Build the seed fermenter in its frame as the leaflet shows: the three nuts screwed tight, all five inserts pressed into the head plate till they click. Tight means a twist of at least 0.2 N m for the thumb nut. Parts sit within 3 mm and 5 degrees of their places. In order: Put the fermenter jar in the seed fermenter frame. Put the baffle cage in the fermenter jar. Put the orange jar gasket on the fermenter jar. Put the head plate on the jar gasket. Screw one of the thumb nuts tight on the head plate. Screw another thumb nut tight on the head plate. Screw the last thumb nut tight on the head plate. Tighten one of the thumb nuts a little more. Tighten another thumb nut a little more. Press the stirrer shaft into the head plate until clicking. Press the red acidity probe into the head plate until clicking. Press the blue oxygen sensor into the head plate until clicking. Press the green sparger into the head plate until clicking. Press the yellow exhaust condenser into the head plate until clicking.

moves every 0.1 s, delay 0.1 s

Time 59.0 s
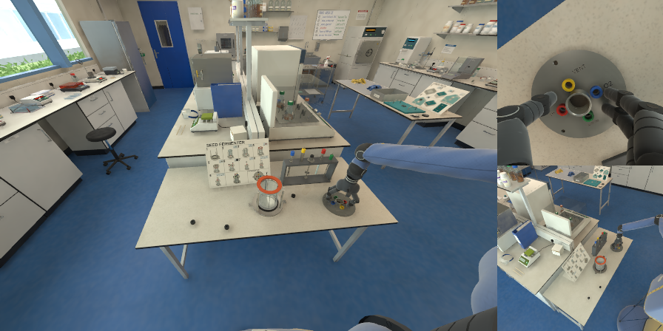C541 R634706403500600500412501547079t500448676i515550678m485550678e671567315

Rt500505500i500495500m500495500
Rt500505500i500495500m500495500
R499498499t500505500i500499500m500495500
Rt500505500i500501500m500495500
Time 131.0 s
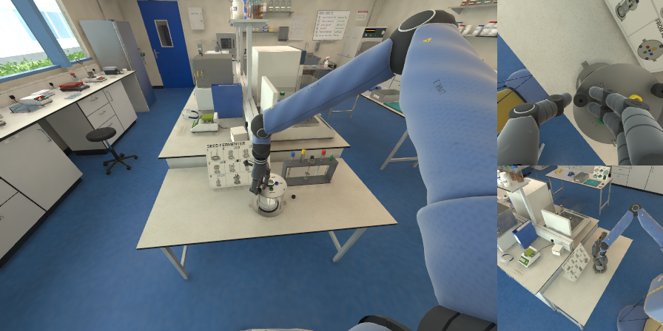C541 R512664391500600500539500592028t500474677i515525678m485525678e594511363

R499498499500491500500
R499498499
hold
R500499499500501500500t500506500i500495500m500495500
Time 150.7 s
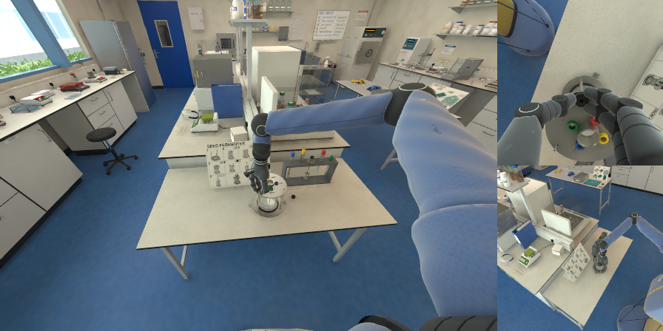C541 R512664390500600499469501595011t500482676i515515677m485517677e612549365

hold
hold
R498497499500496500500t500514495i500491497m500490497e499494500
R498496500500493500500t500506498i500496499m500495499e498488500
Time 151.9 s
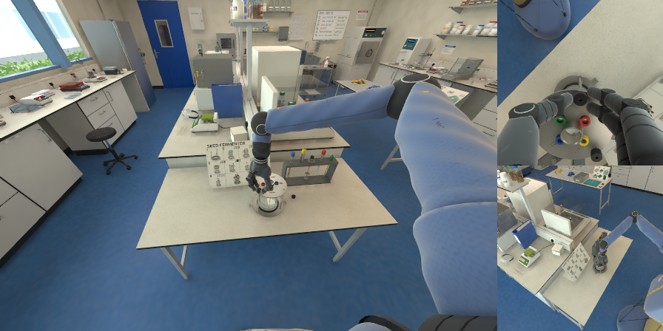C541 R512663391500600500413500549027t500474676i515523677m485524677e610541365

R499498500500451500500m500501501e497489500
R499499500500450500500i500501500
R499498500500451500500e496489500
R499499499500451500500
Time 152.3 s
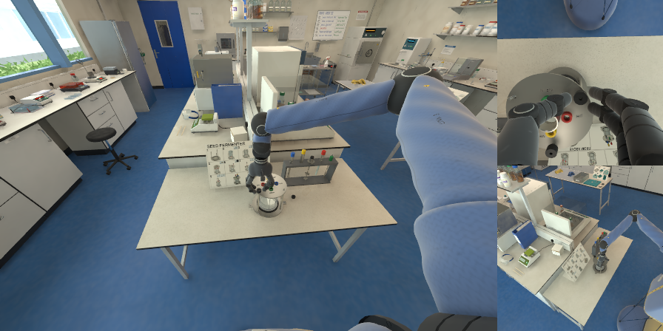C541 R513664391500600499402500480028t500474677i515524678m485525678e608537365

R499498500501451500500
R499499499500451500500e498489499
R498498500500451500500
R498498500500450500500
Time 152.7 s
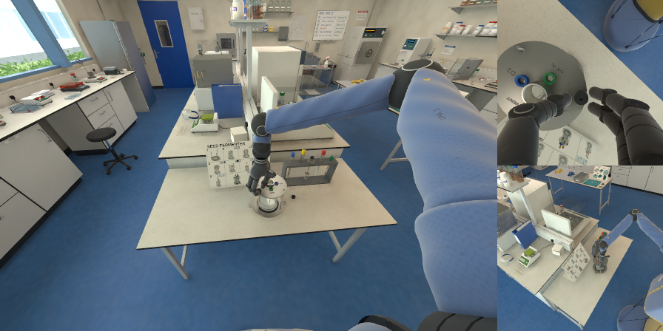C541 R512664391500600499439499421029t500474677i515525678m485525678e606531365

R498499499500450500500e495490500
R499499499500451500500
R498498499500450501500e494487499
R499498498500449500500
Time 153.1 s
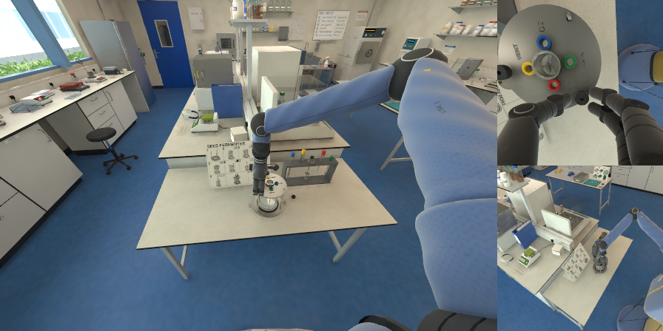C541 R512664392500600499507499400029t500474677i515525678m485525678e603526365

R498498499501448500500
R498498499501449500500e494488499
R498499498500460500500
R499498499500480500500
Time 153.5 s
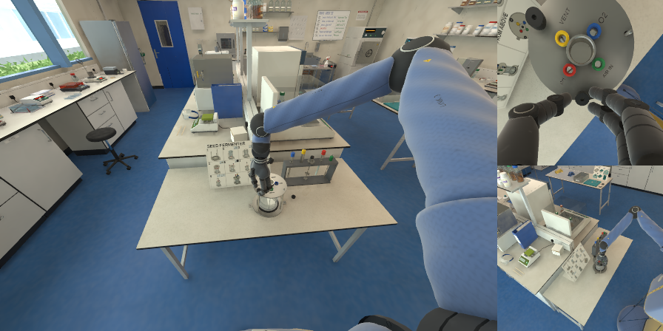C541 R512664392500600500572500430029t500474677i515525678m485525678e600521365

hold
hold
R499498498500500500500
hold
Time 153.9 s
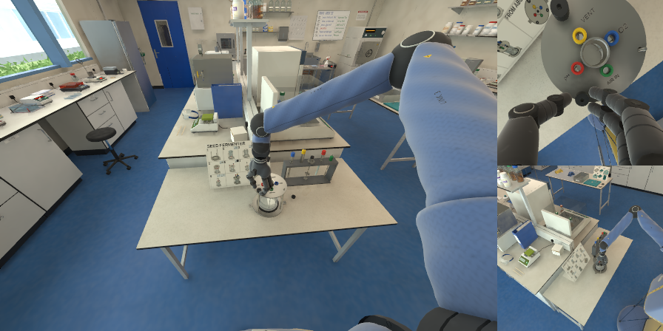C541 R512664392500600500578500438029t500474677i515525678m485525678e600520364

hold
R499499499
R499499499500501500500t500504500i500496500m500495500
R499500499500503500500t500505500m500494500
R500501499500506500500t500505500i500496500m500494500
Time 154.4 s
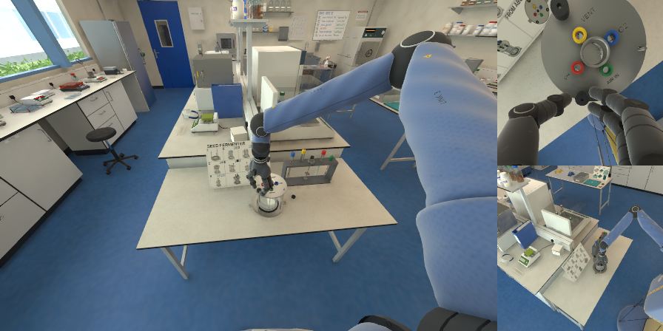C541 R512664391500600500578500437025t500476677i515523678m485523678e600521365

R500501499500510500500t500505500i500496500m500495500
R500500499500516500500i500496500
R499499499500529500500t500504498i500498499m500496498e505509501
R499499499500543500500t500509496i500494498m500491496
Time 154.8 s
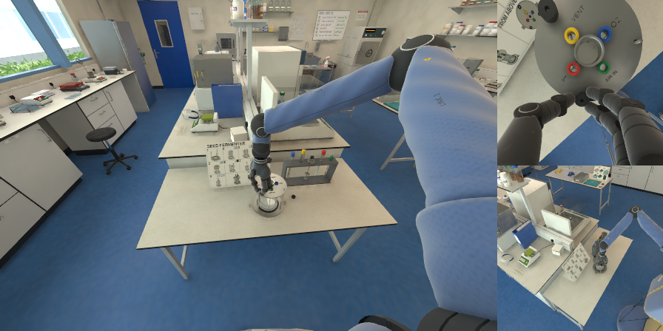C541 R512664392500600499564500424016t500480677i515519678m485519679e602523365

R500499499500550500500t500512495i500492497m500489496e508515501
R500499498500552500500t500513495i500491497m500488496
R500498498500551499500t500515493i500490496m500487495
R499498498500550499500t500517492i500488495m500485494e506514501
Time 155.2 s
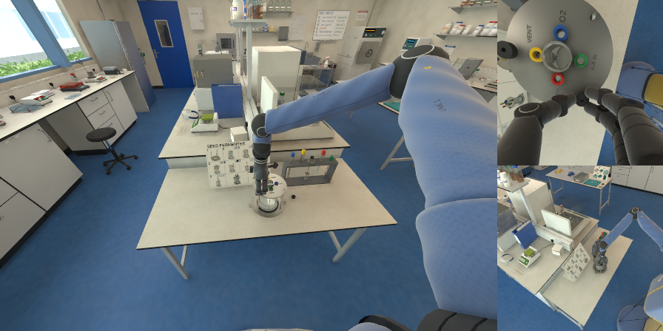C541 R512665391499600500498500400013t500482676i515517677m485517678e605530365

R499498498500549500500i500489496
R499498498500549500500t500518493i500488496m500485495e506512500
R499498497500550500500m500485494
R498498497500550499500
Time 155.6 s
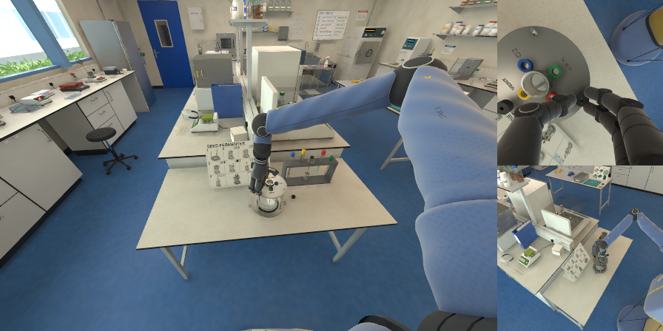C541 R513665391499600499433499426012t500482676i515516677m485517678e607534365

R498498498500549500500t500517493i500490496m500486495e505513500
R498498498500549500500t500515493i500491496m500488495
R498498498500549500500t500514494i500492497m500489496e504512500
R498498498500550500500i500493497
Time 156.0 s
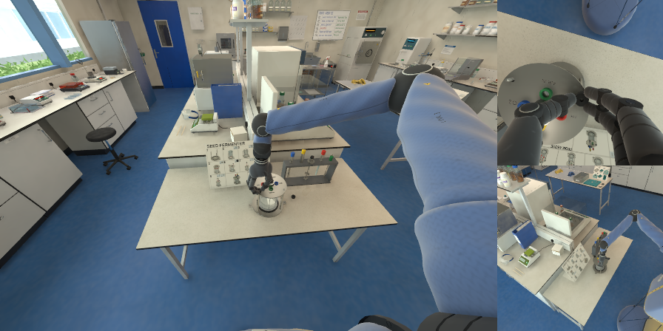C541 R513664391500600500401500488012t500482676i515516677m485517678e609539365

R497498498500549500500t500513495m500490497e504512500
R497498498500549500500i500494498
R497498498500549500500m500490496e503511500
R497498498500550500500t500513495
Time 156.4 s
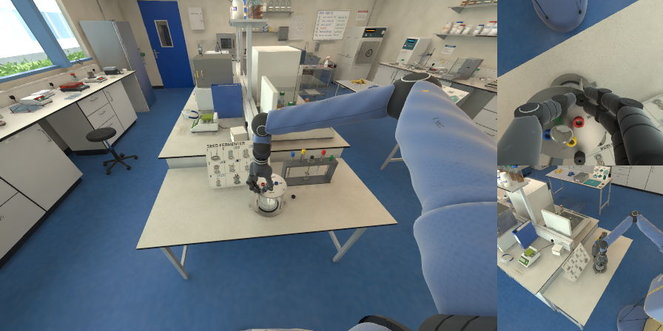C541 R513664390500600500417500556012t500481676i515516677m485517678e610543365

R497499499500550500500t500512495i500495498m500491496e503511500
R497499499500549500500
R497498499500543500500m500491497
R498498499500526500500t500513495i500494498
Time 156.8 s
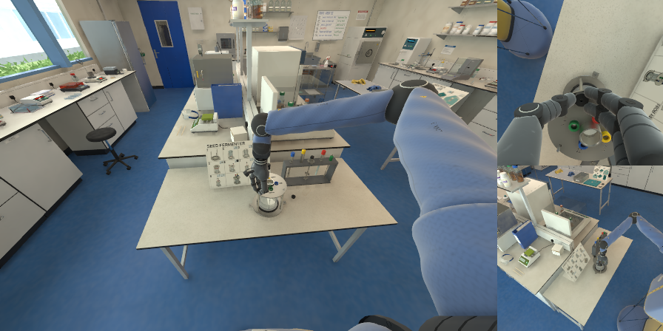C541 R512664390500600499474500597012t500481676i515516677m485517678e611548365

Rm500489496
hold
hold
Rt500509497i500496499m500493498e498492500
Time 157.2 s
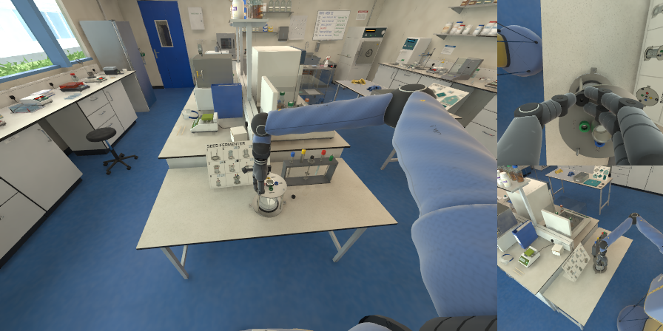C541 R512664390500600499489501599012t500482676i515516677m485517678e612548365

Rt500502499i500499499m500498499
R498497500t500499500i500501500m500501500e498493500
Rt500498500i500503500m500502500
Rt500497500i500504500m500504500
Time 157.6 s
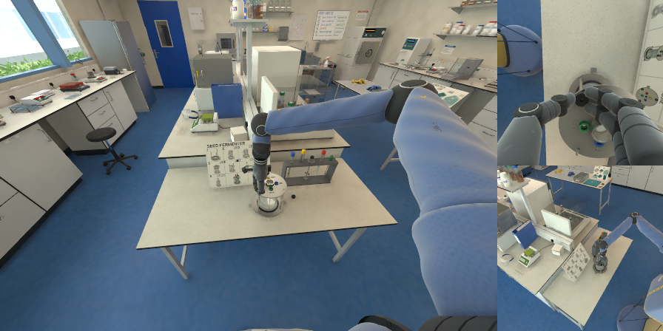C541 R512664390500600499489500599016t500479677i515517677m485518678e610545365

Rt500496500i500506500m500507500
Rt500495500
Ri500504501
Rt500498500m500501500
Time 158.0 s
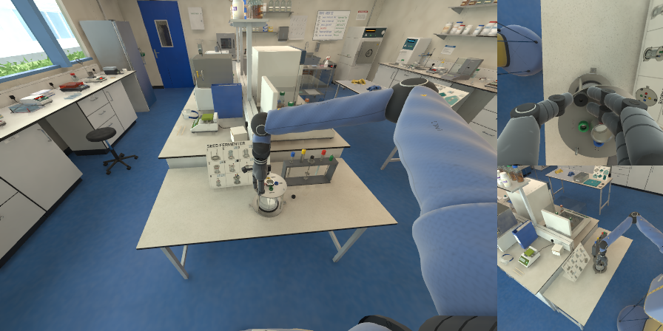C541 R512664390500600499489500599027t500474677i515523677m485524678e611545365

R500490499500499500500t500499500i500503501m500501500e499489499
R501475499500498500500i500502500e500469496
R508467503500489500500e506465492
R520473507500476500500e516475488
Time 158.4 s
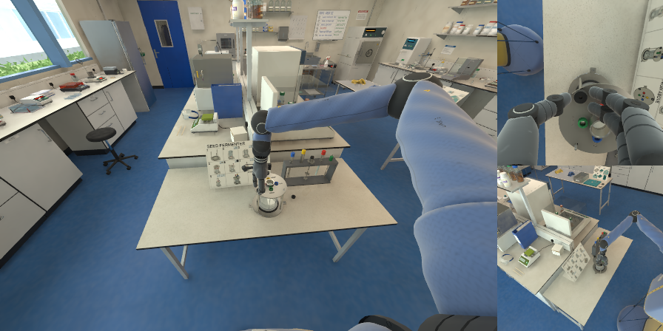C541 R513658390499600500486500599030t500473677i515525678m485526678e611535363

R530484513500466500500
R534493516500461500500
R536499516500459499500e521494488
R535499515500458499500e519492488
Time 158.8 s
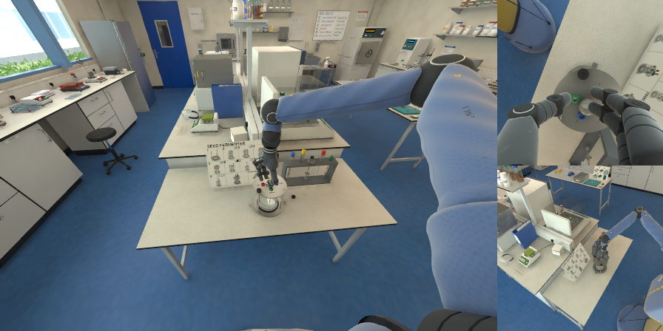C541 R525653397499600499440500580030t500473677i515526678m485526678e620530358

R534499515501458499500e518493488
R534499515501458500500e518496488
R535499514500458500500e518496488
R534500514500460499500e519502489
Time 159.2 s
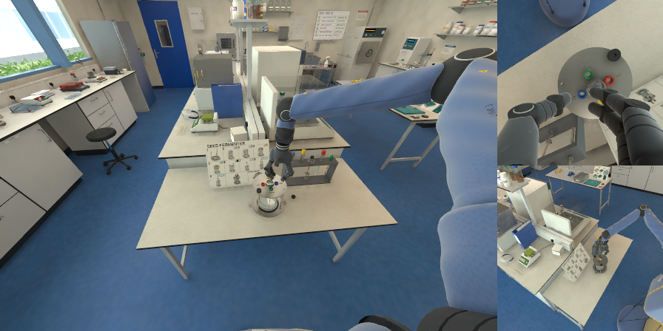C541 R540653403499600500405500531030t500473677i515526678m485526678e628527353

R533501515501461499500
R534505514501460500500
R535509515500459500500
R534518514500458499500e509504495
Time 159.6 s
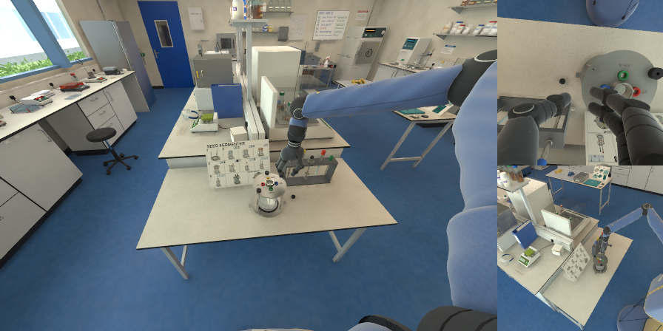C541 R555655410499600500404499473030t500473677i515526678m485526678e635528348

R532528514501461499500e506513499
R527539512501467500500e508528501
R520548508501476500500e508542503
R512553504501485500500
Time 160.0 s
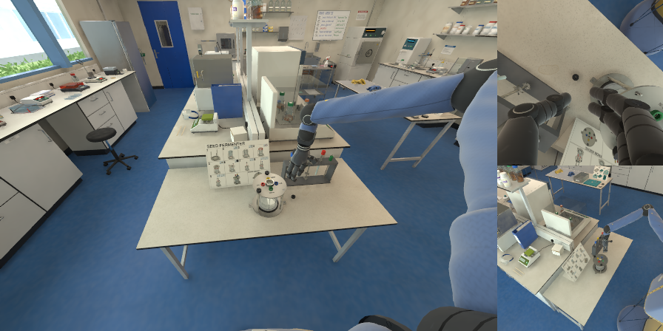C541 R567669416499600499430499429030t500473677i515526678m485526678e638537349

R505554501501493500500
R500553499
R498549498
R498538498e492524507
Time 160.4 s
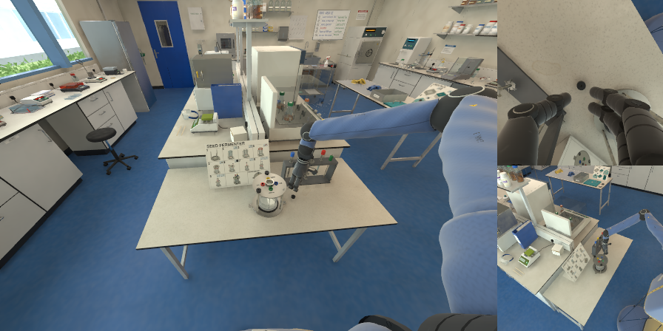C541 R570692417499600499437499422030t500473677i515526678m485526678e635551352

R498525498e492514506
R498510499e496507503
Re500505500
hold
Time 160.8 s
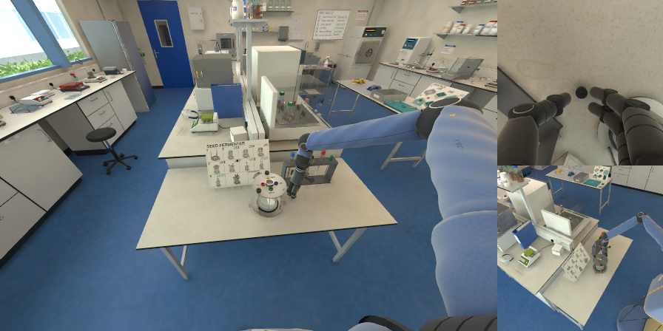C541 R570701417499600499437499422030t500473677i515526678m485526678e634554353

hold
R499505499
R498514499500500499500
R498517498
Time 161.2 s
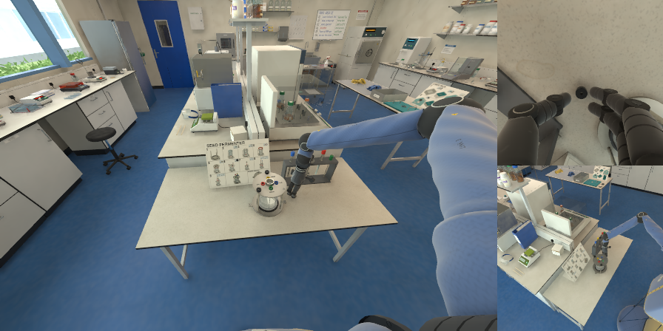C541 R570702417499600500437499422030t500473677i515526678m485526678e633555354

R498513499
R499506499e501514500
R499501498e502511500
hold
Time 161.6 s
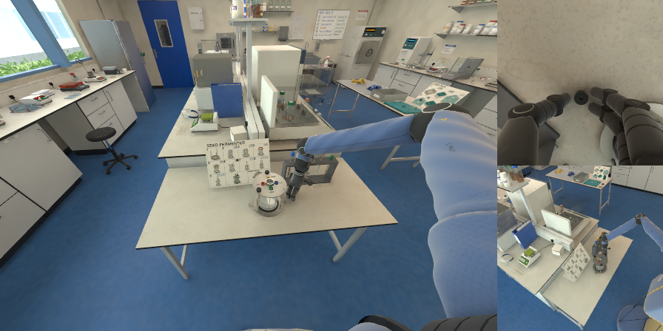C541 R569707416500600499437500422030t500473677i515526678m485526678e633559354

hold
hold
hold
R500499500t500505500i500495500m500495500
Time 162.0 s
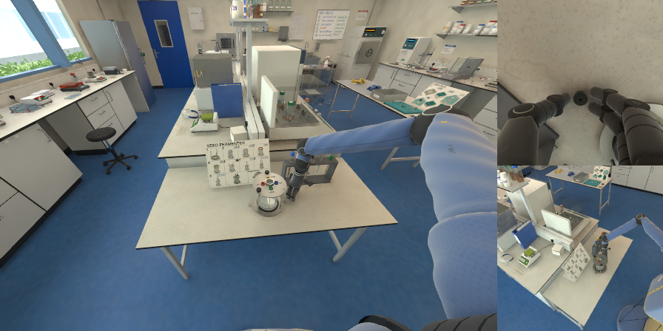C541 R569707416500600499437500422030t500473677i515526678m485526678e633559354

R500499500
Rt500505500i500495500m500495500
R499499499t500505500i500495500m500494500
R499500499t500504500i500495500
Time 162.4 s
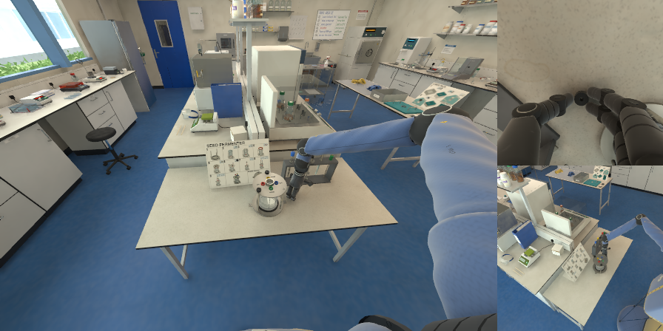C541 R569707417500600500437500422018t500479677i515520678m485520678e633559354

Rt500506498i500495499m500495498
Rt500514494i500490496m500490496
R499499499t500518491i500486494m500487494
Rt500515493i500488495m500489495
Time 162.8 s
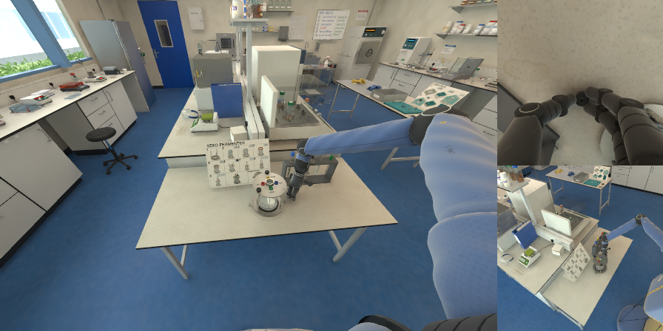C541 R569708417500600500437500422011t500483675i515517677m485517677e633560354

Rt500509497i500491497m500492497
Rt500510497
Rt500511496m500491497
hold
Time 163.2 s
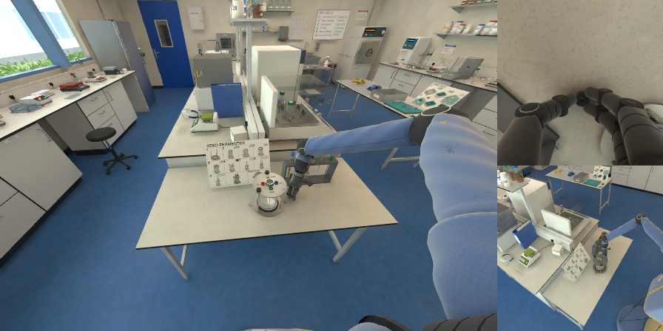C541 R569708417500600500437500422012t500483676i515517677m485516677e633560354

Rt500511496m500492498
Rt500510496
Ri500492497
Rt500509496m500493497
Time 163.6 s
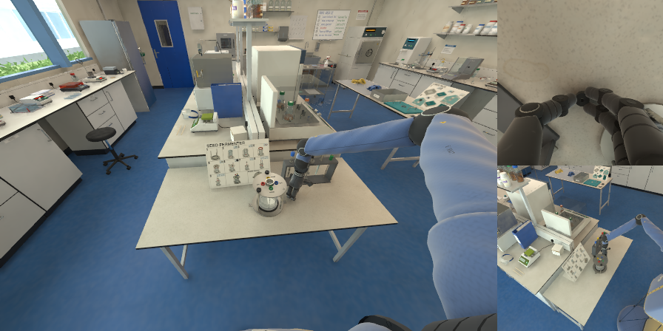C541 R569708417500600500437500422012t500483676i515517677m485517678e633559354

Rt500508497
R499489498i500493498m500494498
R499473498
R497459498500493500500
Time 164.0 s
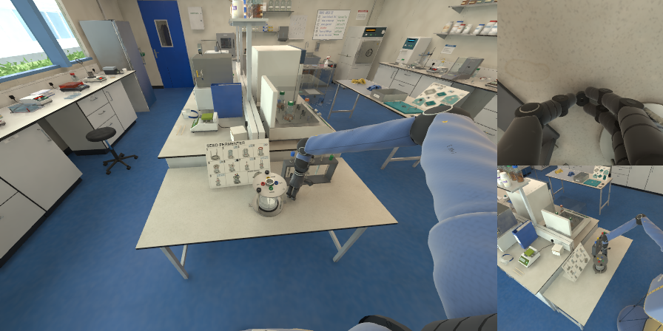C541 R569703416500600500437500422012t500482676i515518678m485517678e634557353

R495453495500482500500e504472496
R491454492500471500500t500510496i500491496m500492497e499466498
R489458490500462499500t500511496i500490496m500491497e501476497
R487463489499458499500e502488497
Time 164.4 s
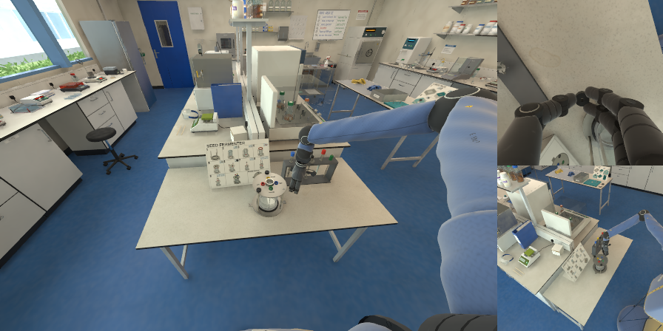C541 R566685414500600501471501404012t500482676i515517677m485516678e636544351

R488465488499457499500t500512496
R488465488499457500500
R487463488499457500500
R487464488499457499500t500510496i500491497m500492497e497473497
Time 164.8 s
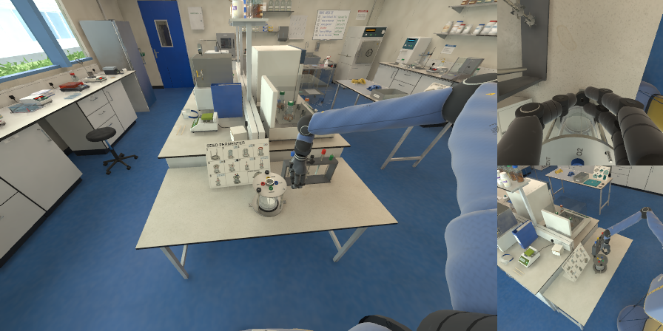C541 R562671409500600500533500405011t500483676i515517677m485516678e637536348

R487464489500457499500t500509496i500492497e495472497
R487464489500457500500m500493497e495473496
R488464488499456500500t500508497m500494498e496473495
R488464488499456500500
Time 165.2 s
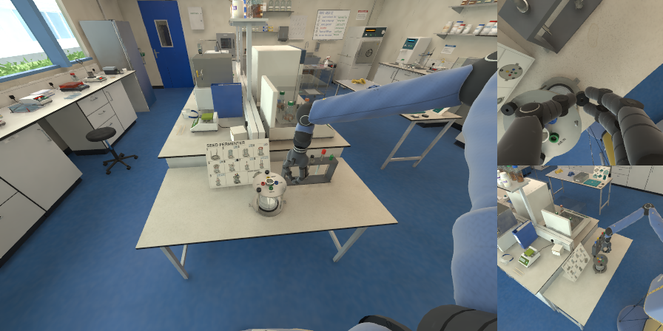C541 R557656405500600501582501443012t500482676i515517677m485516678e636523346

R488464489499457499500t500509496m500493497
R487466488499457499500
R487467488499457500500
R487470488499457500500t500510496i500491497m500492497e501491496
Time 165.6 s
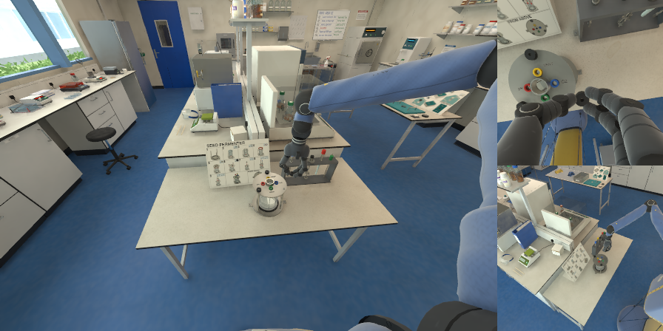C541 R553644401500600501600500495012t500482676i515517677m485516677e634515345

R488473489499457500500t500512495i500490496m500491497e500494497
R488481488499457500500t500513495i500489496
R487491488499458500500m500490497
R488506490500463499500
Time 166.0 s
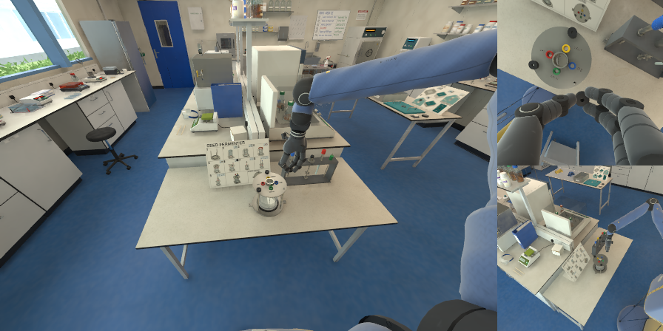C541 R547634396500600500579500561011t500483676i515517677m485516677e633509343

R491524492500471500500
R495537494499481500500e494517512
R498542497499491500500t500511496i500490497m500491497e495521513
R498539498e496523512
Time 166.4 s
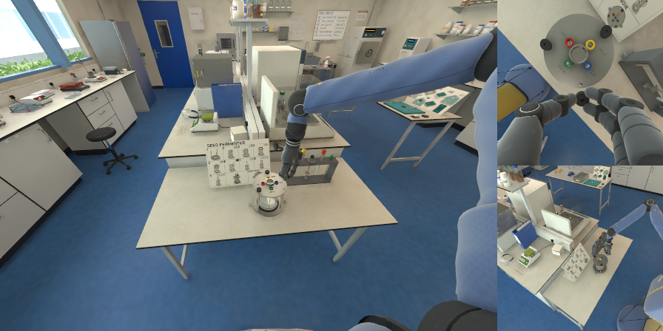C541 R545648394500600499558500582011t500483676i515517677m485516678e630514348

R499534497m500492497e499522509
R499521498t500510496i500491496
R499508499i500492497m500493498
Rt500507497i500493497m500495498
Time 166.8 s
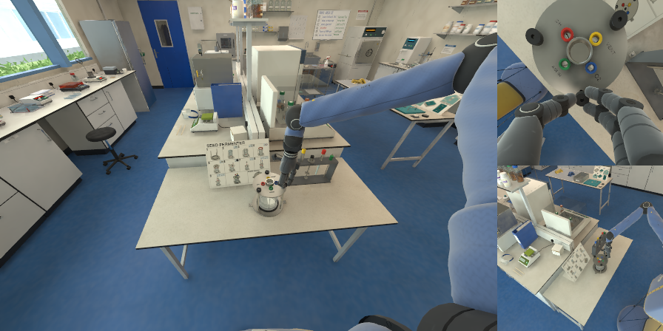C541 R545659394500600499557501582012t500482676i515517678m485516678e628520350

R499498498501500500500t500505498i500495498m500496498
R499498499
Rt500507498i500494498
Rt500508497m500494498
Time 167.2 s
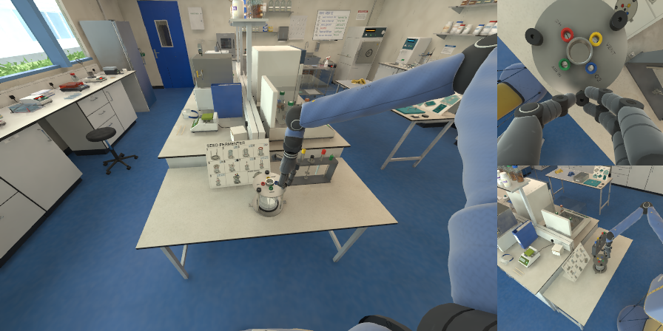C541 R545659394500600500557500582012t500482676i515517677m485517677e629520350

R499499498t500509497i500492497
R499500497
R499502497t500508497i500493497
R499504498
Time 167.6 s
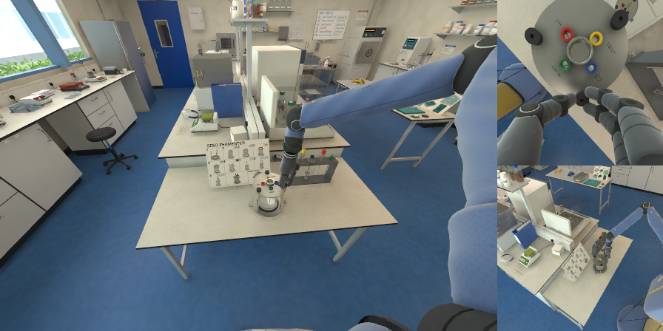C541 R545659393500600500557500582012t500482676i515517677m485517677e629521350

R499505498
R499504499
R499504499
R499504499
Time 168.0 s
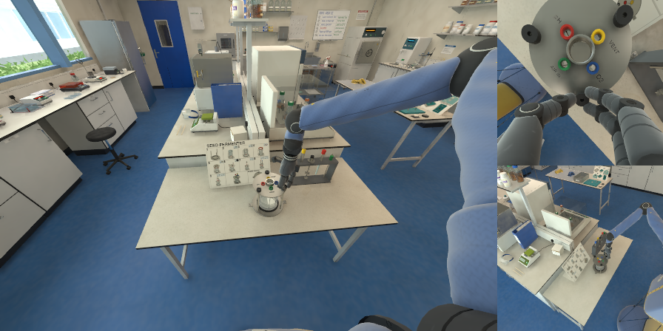C541 R545662393500600500557500582012t500482676i515517677m485517677e628522351

R499504499
hold
Rt500509497i500493498
Rt500511496i500491497m500492497
